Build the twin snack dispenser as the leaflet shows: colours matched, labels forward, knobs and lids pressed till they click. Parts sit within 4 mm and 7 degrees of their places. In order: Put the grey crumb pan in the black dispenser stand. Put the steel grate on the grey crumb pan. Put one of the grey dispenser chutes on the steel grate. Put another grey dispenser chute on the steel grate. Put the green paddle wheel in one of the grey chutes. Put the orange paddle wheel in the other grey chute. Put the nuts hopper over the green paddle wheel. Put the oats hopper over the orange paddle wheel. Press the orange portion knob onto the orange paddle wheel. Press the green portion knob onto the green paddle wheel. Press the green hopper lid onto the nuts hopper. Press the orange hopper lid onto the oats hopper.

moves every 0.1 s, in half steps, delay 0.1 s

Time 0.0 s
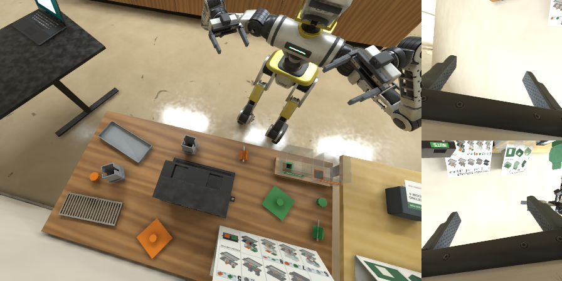C568 R522639405536520409592506538110e498681504 L588611337409523465537501407110e680653335

hold
R500494500 L500494500
R500480500e500480500 L500480500e500482500
R500464500e500464500 L500464500e501464501
R500452500e499454499 L500452500e499454499
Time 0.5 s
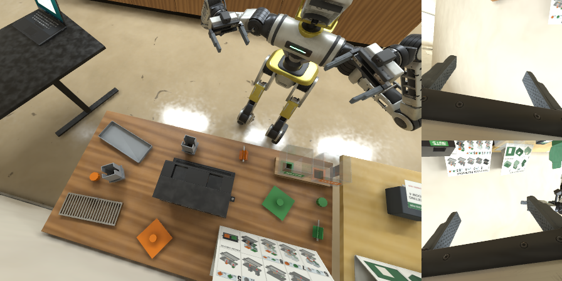C568 R522636404536520409592506538110e498679504 L588608337409523465536501407110e680651335

R500450500e497450500 L500450500e496452499
R500454500e499452501 L500454500e497454500
R500464500e503464500 L500464500e503462500
R500480500e506482500 L500480500e508476503
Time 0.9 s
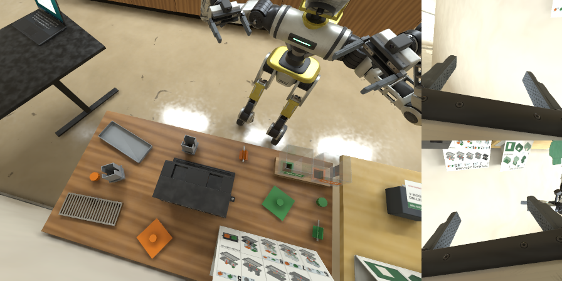C568 R522626405536520409592506538110e498669504 L588598337409523465537501407110e679641335

hold
hold
hold
hold
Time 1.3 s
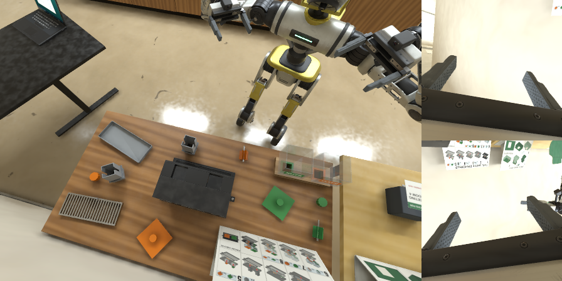C568 R522624405536520409592506538110e499666504 L588596337409523465537501407110e680638335

hold
B505500498
B518500494
B534500489
B547499485
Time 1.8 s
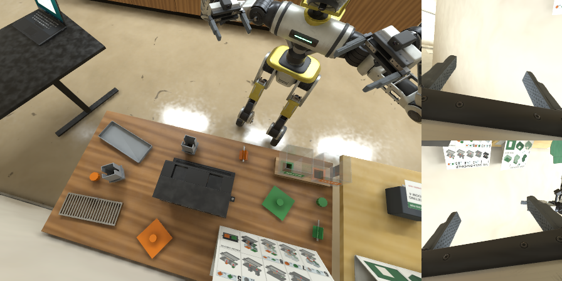C568 R522624404536520409592506538110e497666502 L587596337409523465536501407110e678638332

B555499482
B557499481
B554499482
B545499485
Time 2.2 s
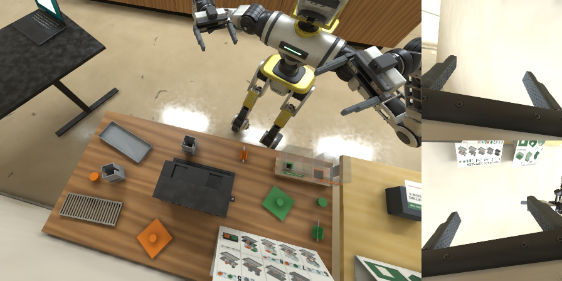C568 R508624391531520407594506533110e488666490 L570596321408523469532501405110e660638311

B531500489
B515500494
hold
hold
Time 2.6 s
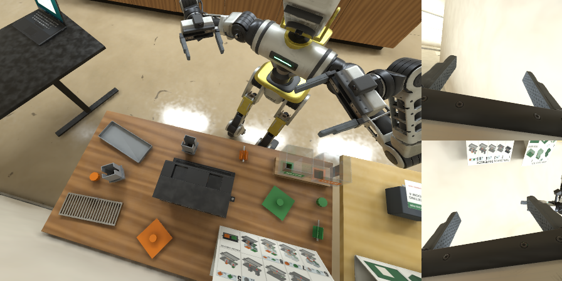C568 R496625381528520406595506530110e481666482 L554597308407523473528501404110e647638297

hold
hold
hold
hold
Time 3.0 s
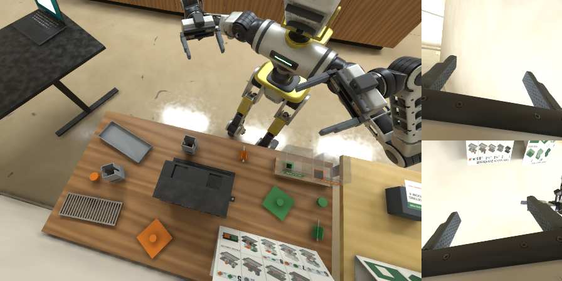C568 R496624381528520406595506529110e481666482 L555596308406523473528501404110e647638298

R490510493491498483500
R477522486484494465500
R466530480480494449500
R463534477479494442500
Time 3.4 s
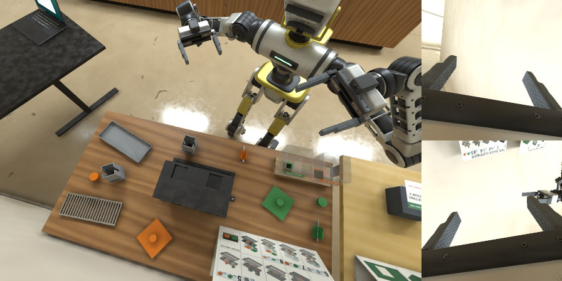C568 R494626380532511406595496531110e484672482 L555596308407523473528501404110e647638298

R460536475480496438500
R459536476483498438486
R456538476484502436500
R453540476484504436479
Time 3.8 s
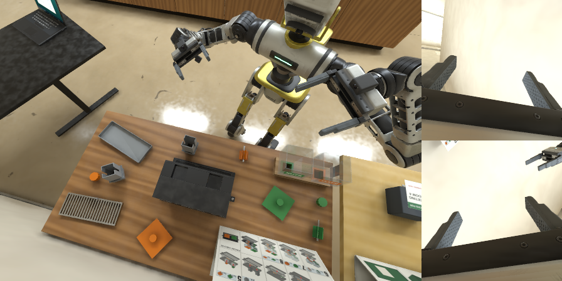C568 R485634375533482407584461537105e493688477 L555596308407523473528501404110e647638298

R452542477487504436500
R449544477487504436488
R449546477489506435500
R446546477489508435488
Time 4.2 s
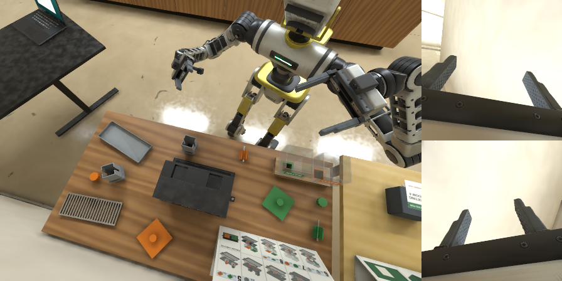C568 R474644369514458410554427542072e503699471 L555596308407523473528501404110e647638298

R446546477490508436500
R445548479491508435488
R446552480494508435500
R448556479494510435488
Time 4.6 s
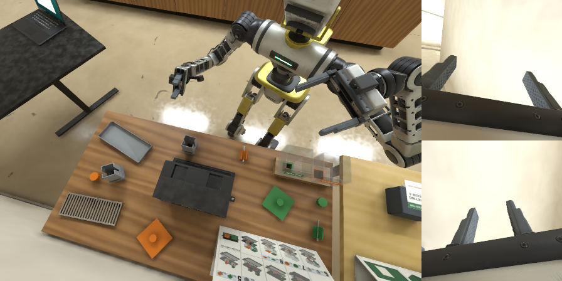C568 R462654365486451414517413546048e511706465 L555596308407523473528501404110e647638298

R449558477496510436500
R449562477497510435496
R450566476500510435500
R452568475501510436500
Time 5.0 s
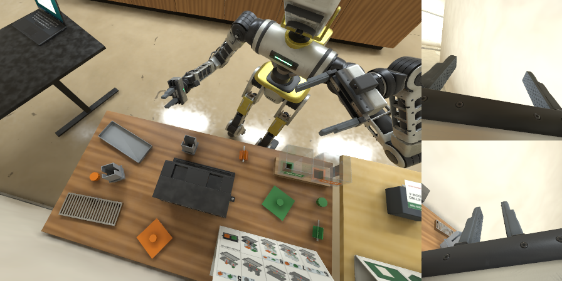C568 R451667360459462417478416549032e513708463 L555596308407523473528501404110e647638298

R453570476503510435500
R453572476504512434500
R455574477506512435500
R458574477507510436500
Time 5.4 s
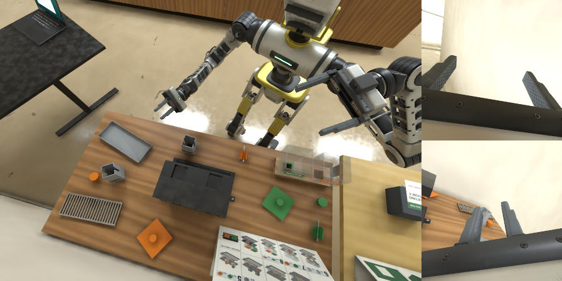C568 R442680355442484420449431551032e506705462 L555596308407523473528501404110e647638298

R459574479510510436500
R460574480511510435500
R463574480514508435500
R469574480515508436500
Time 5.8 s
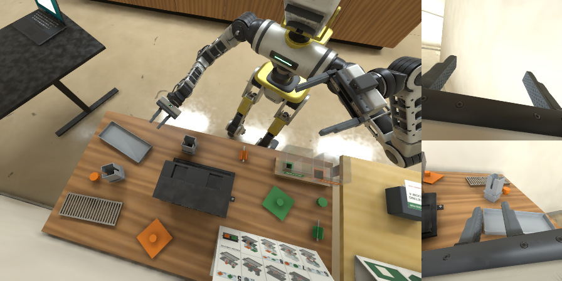C568 R432698350437523426424462553032e494700458 L555596308407523473528501404110e647638298

R473574482520506438500
R477572483524504439500
R480562486524504448500
R487550487521502456500
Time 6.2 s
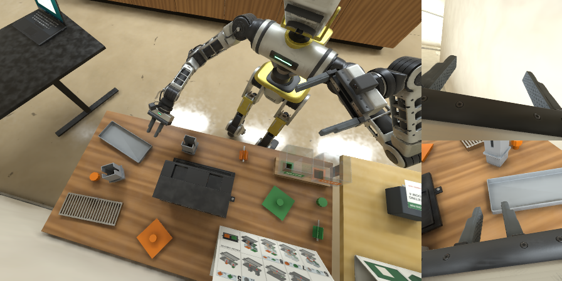C568 R426713346452559435416491553032e482692449 L555596308407523473528501404110e647638298

R494530492513500473500
hold
hold
hold
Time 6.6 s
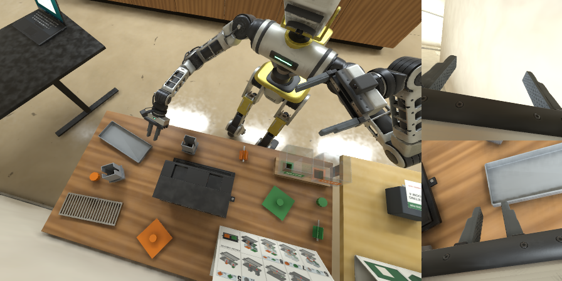C568 R425719345462571440415500553032e479689441 L555596308407523473528501404110e647638298

R493514487
R486530472500498503500
R482538465
R480538466
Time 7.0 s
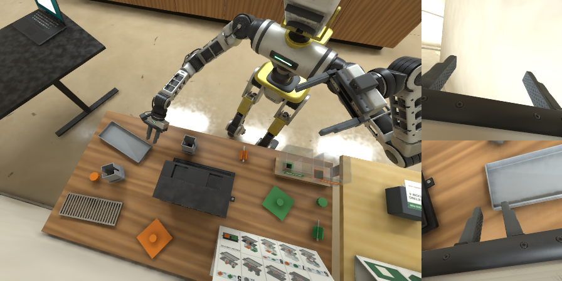C568 R424722342462571440415500553032e479690438 L555596308407523473528501404110e647638298

R482536470
R484530473
R487522479
R491518486
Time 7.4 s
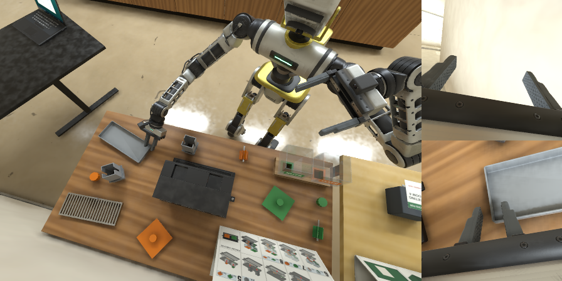C568 R419730335462570440415499552032e480690429 L555596308407523473528501404110e647638298

R496508493
R500502497
hold
hold
R499500501500500500468
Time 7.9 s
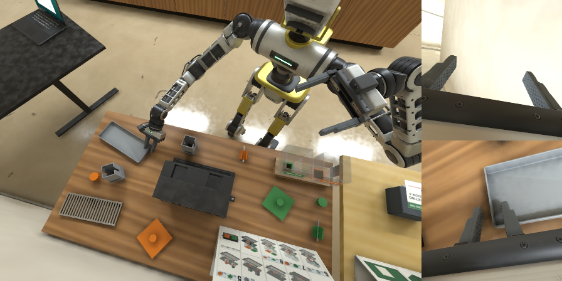C568 R419732333462570440415499552032e480690426 L555596308406523473528501404110e647638298

hold
hold
hold
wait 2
R501476499
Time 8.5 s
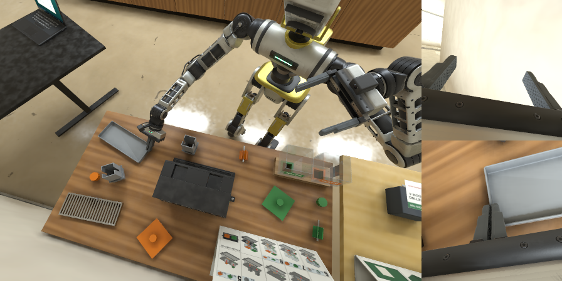C568 R418732333462570440415499552003e480690426 L555596308407523473528501404110e647638298

R507452496
R524440487500498500500
R547444479501494499500
R569450467501492499500
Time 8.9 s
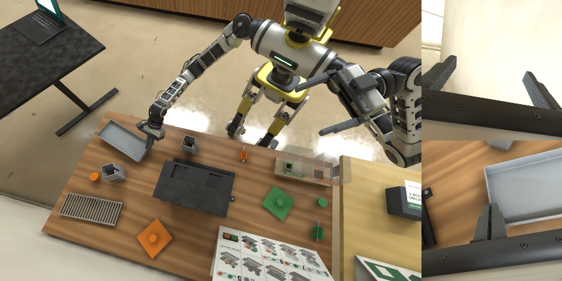C568 R421724332463571440415500552003e479688427 L555596308407523473528501404110e647638298

R589454459501490499500
R600464456501490496500
R602470455501490496500
R603478456503490500500
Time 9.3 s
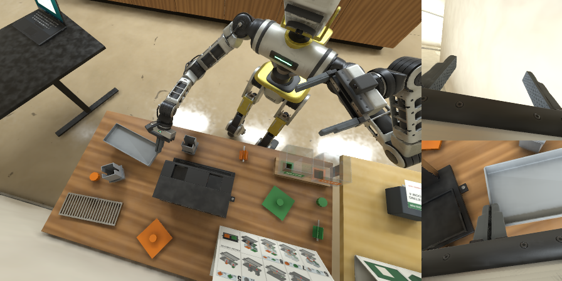C568 R436715326468572439412501548003e481690424 L555596308407523473528501404110e647638298

R606482456501492501500
R607490457500492503500
R607496460501492504500
R607504463500492506500
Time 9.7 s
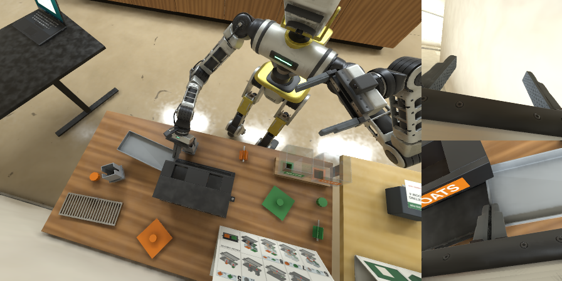C568 R461711315473573437409502542003e486693418 L555596308407523473528501404110e647638298

R607508463500492506500
R606516464499490504500
R606520464499490504500
R606526464497490503500
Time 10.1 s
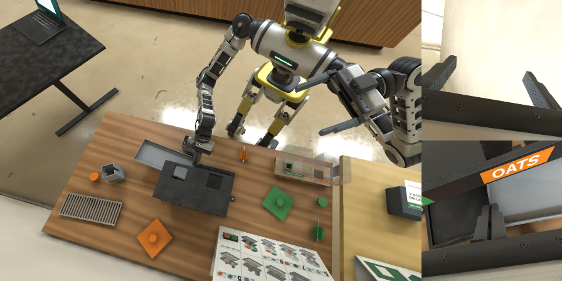C568 R484713307474572436407499537003e494697410 L555596308407523473528501404110e647638298

R605528463497490503500
R603532464496490501500
R600534467497490500500
R589532473497492500500
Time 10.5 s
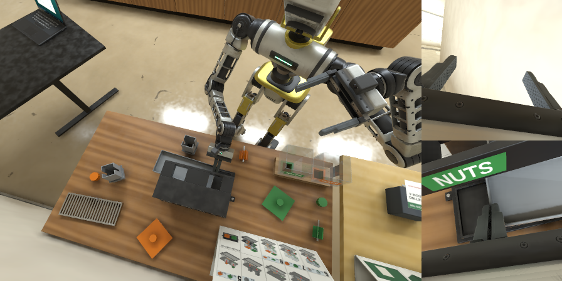C568 R503718300477571433405498531003e505700404 L555596308407523473528501404110e647638298

R572526479499494501500e534502480
R541514487
R513502496
hold
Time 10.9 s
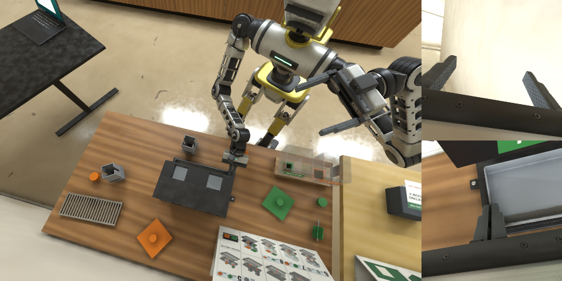C568 R521724295481570431403499526003e513701400 L555596308407523473528501404110e647638298

hold
R500500500
hold
R500498500500500503500
R499496499500498506500
R499498499501498507500
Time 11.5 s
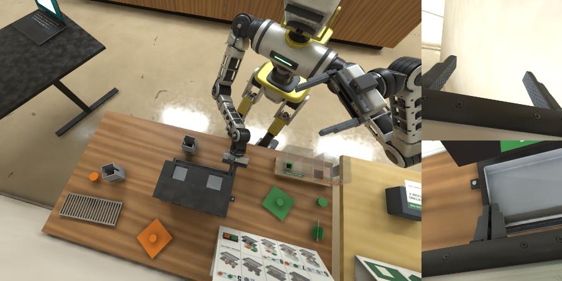C568 R521725295481570431403499526003e513701400 L555596308407523473528501404110e647638298

R499502499
R500506500
R500512500
R500518500
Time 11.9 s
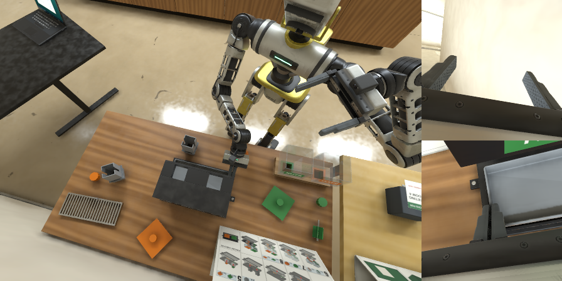C568 R521725294480570431403497525003e513701400 L555596308407523473528501404110e647638298

R500520500
R500514500
hold
hold
